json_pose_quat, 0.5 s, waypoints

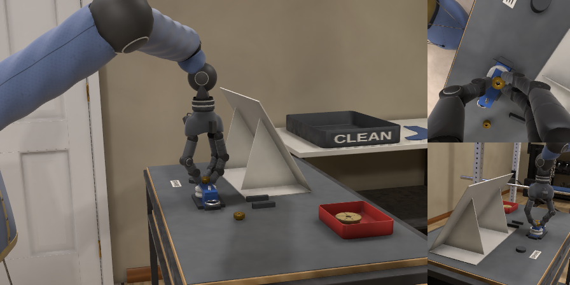R 700 117 86, -1 0 -100, 82 57 -1, 17, tips 0 -24 176, 15 14 178, -15 16 178. Camera 721 -1333 464, 0 98 -20, 100 -1 -3
{"arm": {"position": [0.700, 0.117, 0.086], "rotation": [0.003, -0.461, -0.887, 0.002], "gripper": 0.017, "thumb": [0.000, -0.024, 0.176], "index": [0.015, 0.014, 0.178], "middle": [-0.015, 0.016, 0.178]}}

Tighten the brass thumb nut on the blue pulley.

{"arm": {"position": [0.699, 0.118, 0.086], "rotation": [0.001, -0.416, -0.910, 0.003], "gripper": 0.021, "thumb": [0.000, -0.027, 0.176], "index": [0.015, 0.017, 0.178], "middle": [-0.015, 0.018, 0.178]}}
